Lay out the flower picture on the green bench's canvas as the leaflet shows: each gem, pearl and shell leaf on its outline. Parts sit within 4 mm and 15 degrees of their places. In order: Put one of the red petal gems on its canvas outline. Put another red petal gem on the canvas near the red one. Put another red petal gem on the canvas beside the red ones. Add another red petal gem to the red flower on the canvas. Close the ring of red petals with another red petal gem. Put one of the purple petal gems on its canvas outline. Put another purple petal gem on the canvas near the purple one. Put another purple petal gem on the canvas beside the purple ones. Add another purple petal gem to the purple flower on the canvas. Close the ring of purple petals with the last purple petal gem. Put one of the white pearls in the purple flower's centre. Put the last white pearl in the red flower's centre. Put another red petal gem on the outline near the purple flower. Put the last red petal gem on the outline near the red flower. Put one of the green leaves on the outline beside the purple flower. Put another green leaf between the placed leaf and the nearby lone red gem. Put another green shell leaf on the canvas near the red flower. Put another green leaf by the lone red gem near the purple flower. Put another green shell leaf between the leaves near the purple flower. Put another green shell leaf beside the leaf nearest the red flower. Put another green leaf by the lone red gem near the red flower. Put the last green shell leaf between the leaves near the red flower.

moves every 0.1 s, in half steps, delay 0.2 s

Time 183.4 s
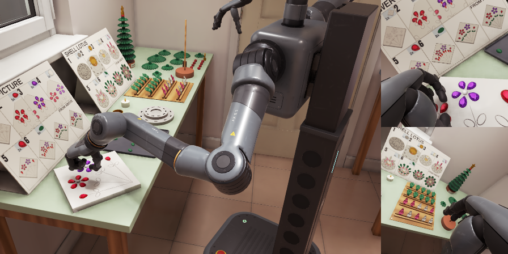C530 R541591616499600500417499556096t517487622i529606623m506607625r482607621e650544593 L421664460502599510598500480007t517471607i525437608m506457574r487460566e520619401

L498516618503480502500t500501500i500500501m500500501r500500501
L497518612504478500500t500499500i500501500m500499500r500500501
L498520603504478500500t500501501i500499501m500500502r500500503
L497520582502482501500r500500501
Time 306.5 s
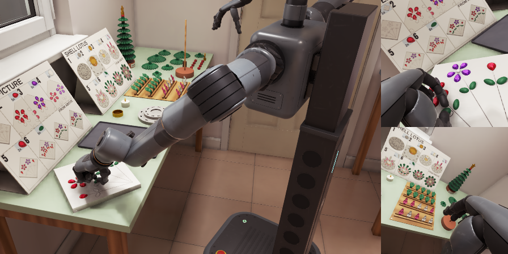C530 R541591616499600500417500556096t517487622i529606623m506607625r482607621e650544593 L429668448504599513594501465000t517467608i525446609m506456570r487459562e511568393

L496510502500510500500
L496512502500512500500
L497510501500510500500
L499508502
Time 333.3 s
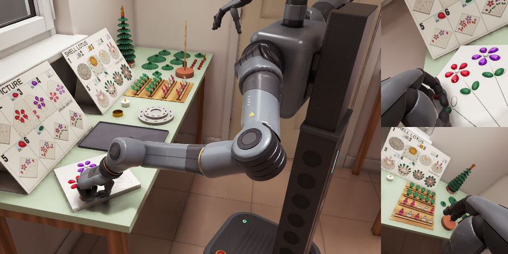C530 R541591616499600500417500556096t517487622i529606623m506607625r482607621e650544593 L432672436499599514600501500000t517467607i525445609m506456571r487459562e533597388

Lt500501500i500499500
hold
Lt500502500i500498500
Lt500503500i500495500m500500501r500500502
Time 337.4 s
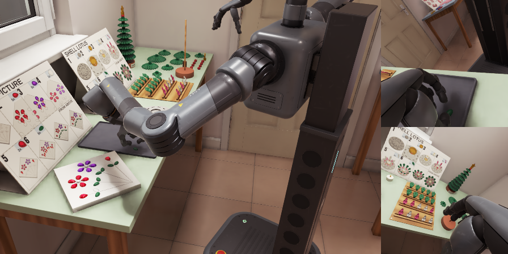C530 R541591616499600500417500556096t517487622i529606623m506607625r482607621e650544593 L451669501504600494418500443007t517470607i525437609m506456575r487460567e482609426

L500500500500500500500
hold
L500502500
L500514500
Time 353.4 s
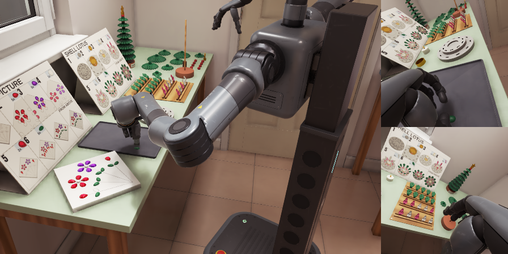C530 R541591616499600500417500556096t517487622i529606623m506607625r482607621e650544593 L453668504513599505527501404006t517470607i525438609m506456575r487460567e498602404

hold
hold
hold
L497512498500504500500
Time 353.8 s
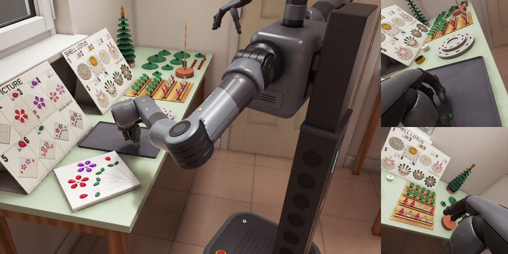C530 R541591616499600500417500556096t517487622i529606623m506607625r482607621e650544593 L453670504513599505528501404006t517470607i525438609m506456575r487460567e499603404

L495524497500510500500
L495526497502510501500
L498520499
L500512500500502500500
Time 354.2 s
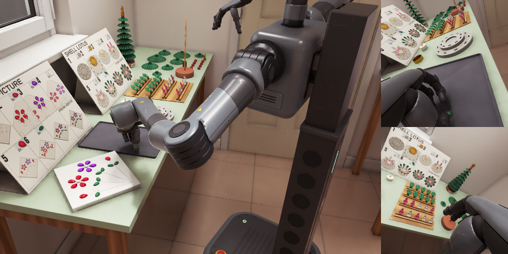C530 R541591616499600500417500556096t517487622i529606623m506607625r482607621e650544593 L453673503513599505524501403006t517470607i525438609m506456575r487460567e498605405

L500508500
hold
hold
Lt500496500i500502500
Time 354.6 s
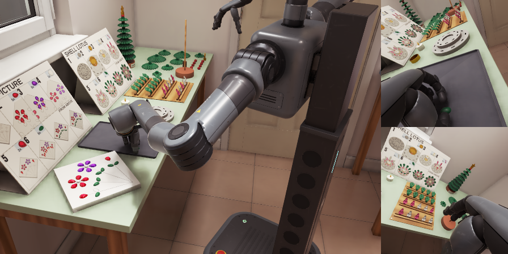C530 R541591616499600500417499556096t517487622i529606623m506607625r482607621e650544593 L452675504513599505522502402006t517470607i525438609m506456575r487460567e498606406

Lt500494500i500504500
Li500504500
Li500505500
Li500505500
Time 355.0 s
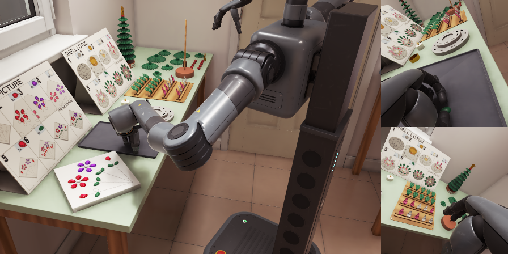C530 R541591616499600500417500556096t517487622i529606623m506607625r482607621e650544593 L452676504513599504522501402002t518466607i525440609m506456575r487460567e498606406

Lt500502500i500501499m500500499r500500499
Lm500500497r500500498
Lr500500497
Lt500499501i500502500m500500497
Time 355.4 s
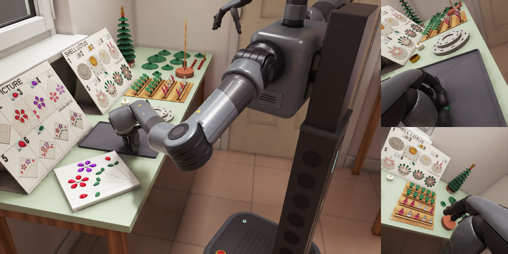C530 R541591616499600500417500556096t517487622i529606623m506607625r482607621e650544593 L452676504513599505522502402000t518465607i525442609m506456575r487460566e498606406

hold
Lr500499499
L501506498i500502499m500500499
L501514498
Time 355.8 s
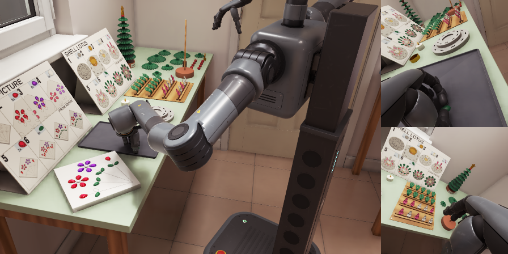C530 R541591616499600500417500556096t517487622i529606623m506607625r482607621e650544593 L452676504513599505522502402000t518465607i525442609m506456571r487460563e498606406

L501520498
L503522495
L504520491
L505520489
L508520488
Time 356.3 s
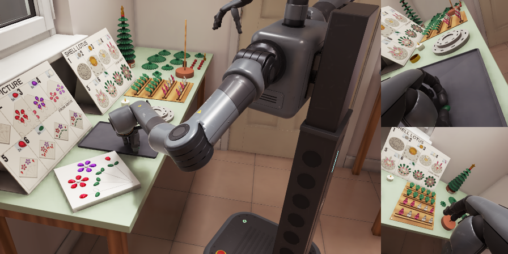C530 R541591616499600500417499556096t517487622i529606623m506607625r482607621e650544593 L452676504512599505522502402000t518465606i525442608m506456570r487459563e498607406

L508520488
hold
hold
L507516490
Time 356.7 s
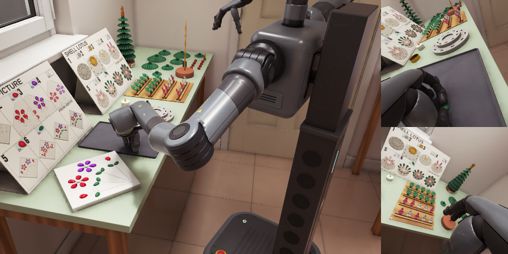C530 R541591617499600500417500556096t517487622i529606623m506607625r482607621e650544593 L452676503512599505522502402000t518464606i525441609m506456570r487459563e498606406

L507512490
L505508492
L504504493
L503502495
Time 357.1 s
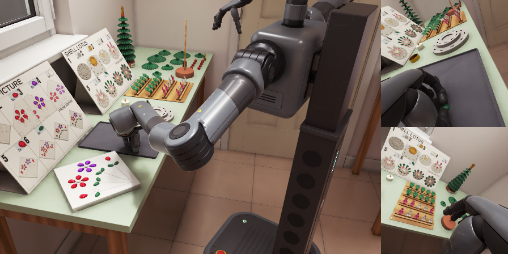C530 R541591617499600500417500556096t517487622i529606623m506607625r482607621e650544593 L453676503513599505522502402000t518464606i525441609m506456570r487459563e498606406

L502498497
L502494497
L501492498
L500494500t500498499
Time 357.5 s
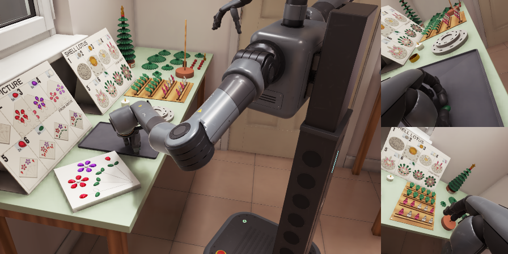C530 R541591616499600500417500556096t517487622i529606623m506607625r482607621e650544593 L453675502513599505522502402000t518465608i525442609m506456570r487459563e499605405

hold
hold
hold
L500498500
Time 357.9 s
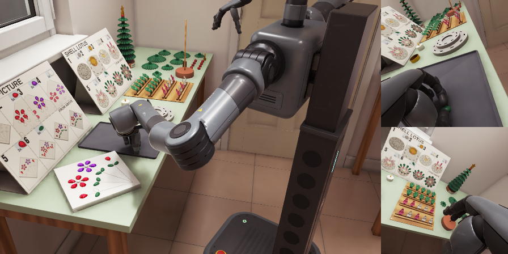C530 R541591616499600500417500556096t517487622i529606623m506607625r482607621e650544593 L453674502513599505522502402000t517465608i525443609m506456570r487459563e499604404

L500496500
L500494500
L500494500
L500494500
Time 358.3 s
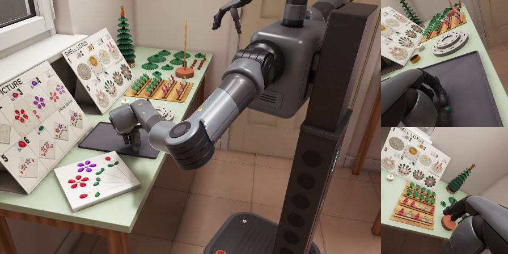C530 R541591616499600500417500556096t517487622i529606623m506607625r482607621e650544593 L453674502513599505522502402000t517465608i525443609m506456570r487459563e499604404

L500492500
L500492500
L500494500
hold
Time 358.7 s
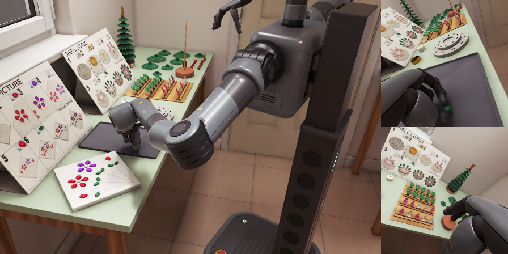C530 R541591616499600500417500556096t517487622i529606623m506607625r482607621e650544593 L453672502513599505522502402000t517465608i525443609m506456570r487459563e499603404

L500498500
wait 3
L499500497
L499498494
L497496491500502500500
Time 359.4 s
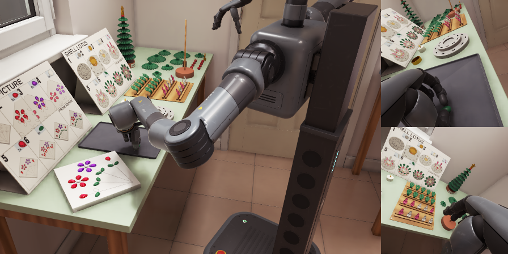C530 R541591616499600500417500556096t517487622i529606623m506607625r482607621e650544593 L453671502513599505522502402000t517465608i525443609m506456570r487459563e499603404

L496494488500504500500
L491494480500504500500
L490494472500506500500
L487492465500508500500
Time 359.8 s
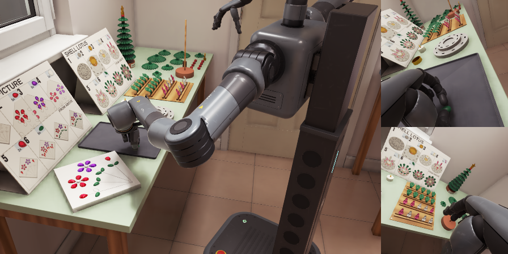C530 R541591616499600500417500556096t517487622i529606623m506607625r482607621e650544593 L452671500513599505520502402000t517465608i525443609m506456570r487459563e499601403

L486492460500510500500
L481494452500510500500
L480494449498510499500
L479496448498510499500
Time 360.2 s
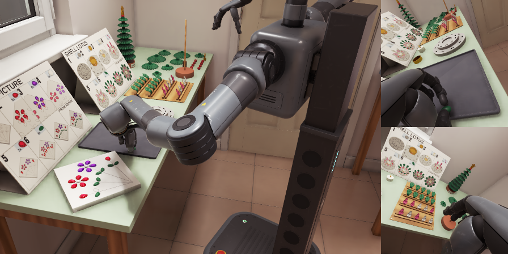C530 R541591616499600500417500556096t517487622i529606623m506607625r482607621e650544593 L450669493513599504515502401000t517465608i525443609m506456570r487459563e500598401

L479498448500512500500
L479498448500512500500e503490495
L478500445500512500500
L478500445500512500500
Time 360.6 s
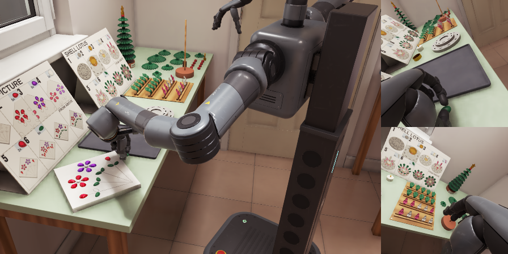C530 R541591616499600500417500556096t517487622i529606623m506607625r482607621e650544593 L445668481513599503507502400000t517465608i525443609m506456570r487459563e502597400

L478500445498512499500
L478500445498510499500
L478500445500510500500
L478500445500512500500
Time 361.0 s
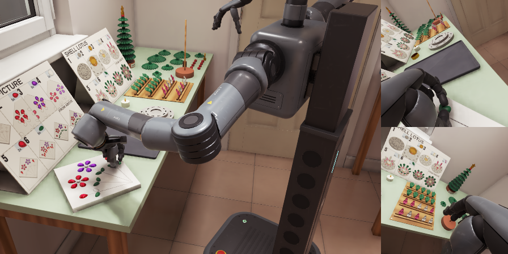C530 R541591616499600500417500556096t517487622i529606623m506607625r482607621e650544593 L441668469514599501498502400000t517465608i525443609m506456570r487459563e502596399

L477498447500512500500
L476500444498512499500
L478500445498512499500
L479500451500510500500
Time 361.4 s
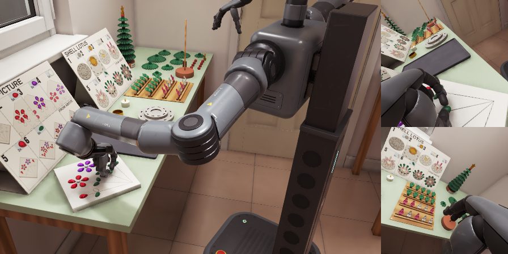C530 R541591616499600500417500556096t517487622i529606623m506607625r482607621e650544593 L436668457514599501490502401000t517465608i525443609m506456570r487459563e502597400

L483500456500508500500
L486500462499508502500e488496507
L490500472497506501500
L492500483497504501500
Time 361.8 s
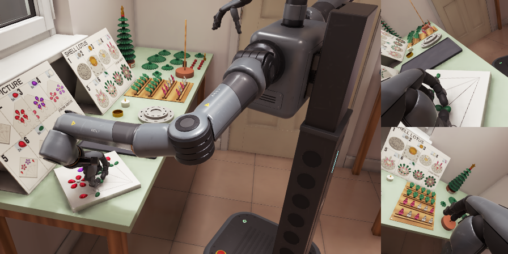C530 R541591616499600500417500556096t517487622i529606623m506607625r482607621e650544593 L432668446514599500482502402000t517465608i525443609m506456570r487459563e499598402

L497500491
L498500496
hold
hold
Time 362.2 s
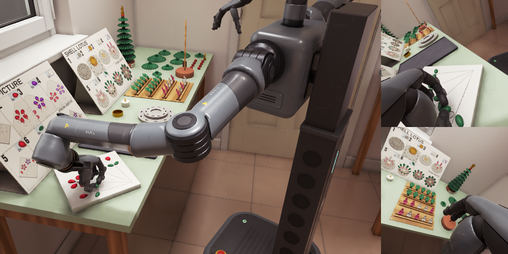C530 R541591616499600500417500556096t517487622i529606623m506607625r482607621e650544593 L431668442514599498479501402000t517465608i525443609m506456570r487459563e498598403

hold
L500502500500506500500
L500506500500512500500
L500510500500514500500
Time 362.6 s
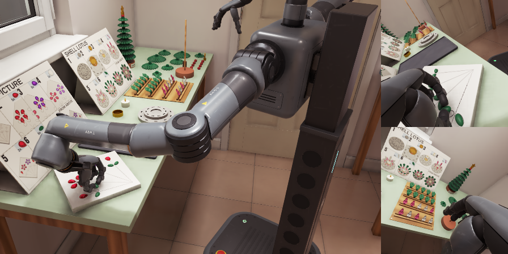C530 R541591616499600500417500556096t517487622i529606623m506607625r482607621e650544593 L430668442514599498478501402000t517465608i525443609m506456570r487459563e498598403

L499512502500514500500
L500512500500512500500
L500510500
L500508500500502500500
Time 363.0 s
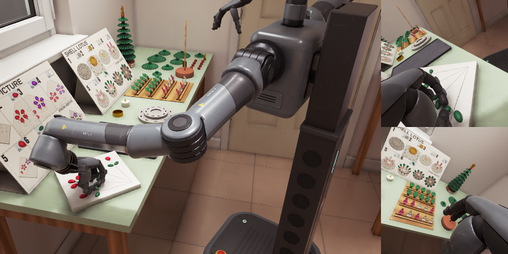C530 R541591616499600500417500556096t517487622i529606623m506607625r482607621e650544593 L430671442514599497469501405000t517465608i525443609m506456570r487459563e496600405

L498504499
hold
L500502500
hold
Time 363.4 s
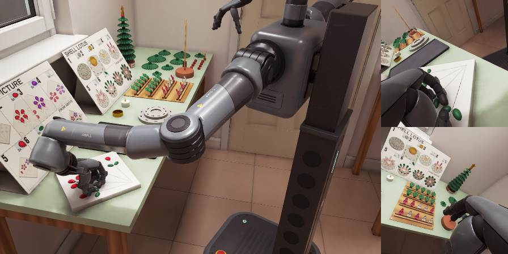C530 R541591616499600500417500556096t517487622i529606623m506607625r482607621e650544593 L430672442514599497467501406000t517465607i525443609m506456570r487459563e495601407

hold
hold
hold
hold
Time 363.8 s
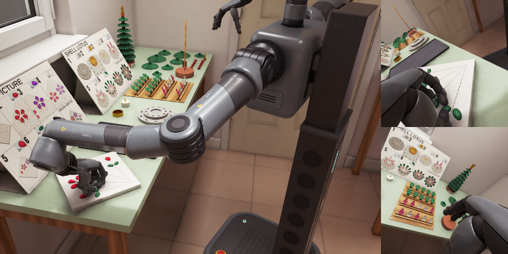C530 R541591616499600500417500556096t517487622i529606623m506607625r482607621e650544593 L430672442514599497467501406000t517465607i525442609m506456570r487459563e495601407

hold
Li500501500
Lt500499500
Lt500501500i500499500
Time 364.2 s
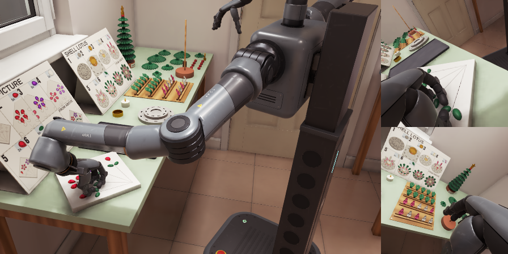C530 R541591616499600500417500556096t517487622i529606623m506607625r482607621e650544593 L430672442514599497467501406000t517465607i525442609m506456570r487459563e495601406

hold
Lt500503500i500498500
Lt500503500i500497500m500500502r500500501
Lm500500503r500501503
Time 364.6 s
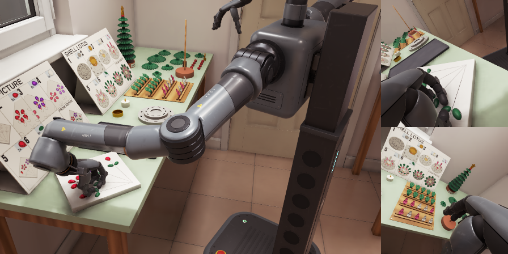C530 R541591616499600500417500556096t517487622i529606623m506607625r482607621e650544593 L430672442514599497467501406000t517465607i525442609m506456570r487459563e495601406

Lm500500503
Lm500500502
L500496500m500500502r500500501
L500492500r500500501
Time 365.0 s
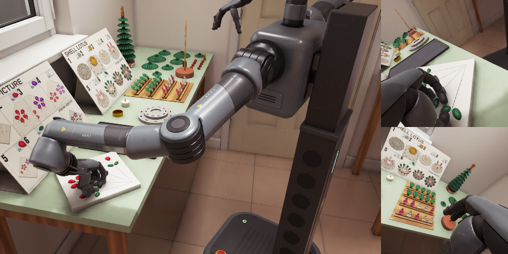C530 R541591616499600500417500556096t517487622i529606623m506607625r482607621e650544593 L430672442514599497467501406004t517468607i525439609m506456573r487460565e495601406

L500484500
L501478498
L495470497502488501500
L488462497501474503500
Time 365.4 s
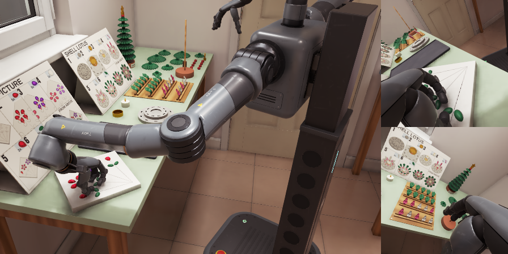C530 R541591616499600500417500556096t517487622i529606623m506607625r482607621e650544593 L430670442513599497467501406004t517468607i525439609m506456575r487460566e495600406

L478464493500460504500
L470474490501454506500e520474477
L478486490501468503500e510484488
L491496496502486501500e506492494
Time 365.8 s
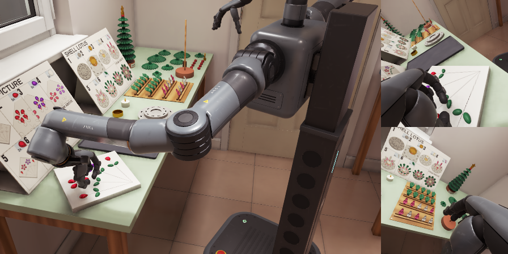C530 R541591616499600500417500556096t517487622i529606623m506607625r482607621e650544593 L427662440511599499489501401004t517468607i525439609m506456575r487460566e498596402

hold
hold
L484480495499480502500t500502500i500498500
L469460489498458503500t500508502i501493500
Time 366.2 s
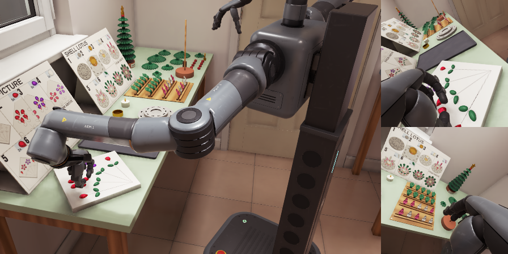C530 R541591616499600500417500556096t517487622i529606623m506607625r482607621e650544593 L424662439510599501499501400004t517468607i525439609m506456575r487460566e500594400

L461450487498450506500t500512501i501488500
L460450488498448506500t500515502i501484501
L460452488497448505500t500516507i501484508
L461454487497450505500t500512507e512450489
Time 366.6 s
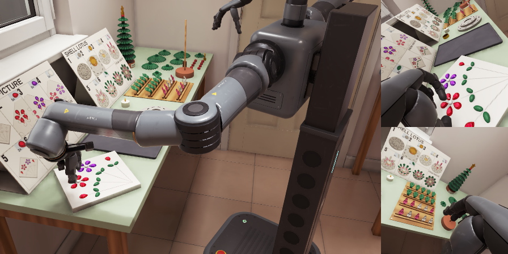C530 R541591616499600500417500556096t517487622i529606623m506607625r482607621e650544593 L417653437506600502529501404017t517477609i526430609m506456575r487460567e502589398

L463456488497450505500
L466460490497450505500
L471468493495458504500
L479478496496468502500
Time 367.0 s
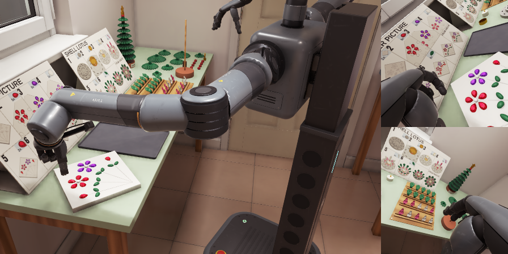C530 R541591616499600500417500556096t517487622i529606623m506607625r482607621e650545593 L409643434502600502562500422038t517491616i527416617m506456575r487460567e506579395

L489488498499482502500
hold
hold
hold
